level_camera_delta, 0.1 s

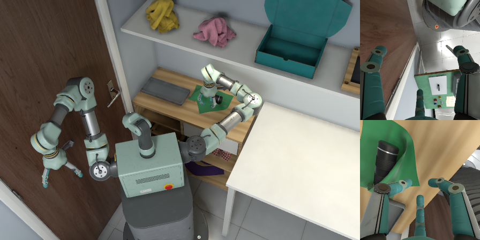R 93 1481 1278, 0 100 0, -47 0 -88, 40, tips 0 -28 147, 24 14 146, -24 14 146. L -561 1233 709, -7 100 2, 98 7 -17, 142, tips 0 82 147, 71 -41 147, -71 -41 147. Base. Camera 1579, -4 79 62, 100 5 0

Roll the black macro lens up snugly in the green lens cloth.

R500500501500501500501t500499500i500500500m500500500 L500500500 B500500500
